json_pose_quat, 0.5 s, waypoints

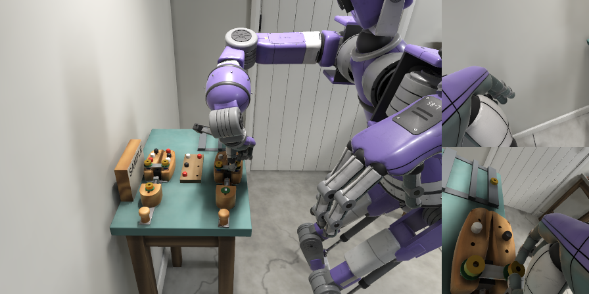R 396 -28 54, 0 0 -100, -47 -88 0, 6, tips 17 32 106, 18 61 108, 6 45 63, -10 43 56. L 269 441 332, 0 0 -100, -98 -18 0, 96, tips 15 12 123, 21 -106 124, 4 -106 125, -13 -107 122. Base. Camera 438 709 573, 1 -85 -52, -100 -1 0
{"right": {"position": [0.396, -0.028, 0.054], "rotation": [0.002, -0.970, 0.241, 0.000], "gripper": 0.006, "thumb": [0.017, 0.032, 0.106], "index": [0.018, 0.061, 0.108], "middle": [0.006, 0.045, 0.063], "ring": [-0.010, 0.043, 0.056]}, "left": {"position": [0.269, 0.441, 0.332], "rotation": [0.001, 0.767, -0.642, -0.002], "gripper": 0.096, "thumb": [0.015, 0.012, 0.123], "index": [0.021, -0.106, 0.124], "middle": [0.004, -0.106, 0.125], "ring": [-0.013, -0.107, 0.122]}, "base": [0.000, 0.000, 0.000]}

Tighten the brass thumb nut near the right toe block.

{"right": {"position": [0.395, -0.030, 0.055], "rotation": [0.002, -0.997, 0.080, 0.000], "gripper": 0.011, "thumb": [0.017, 0.028, 0.106], "index": [0.017, 0.065, 0.107], "middle": [0.006, 0.045, 0.062]}}
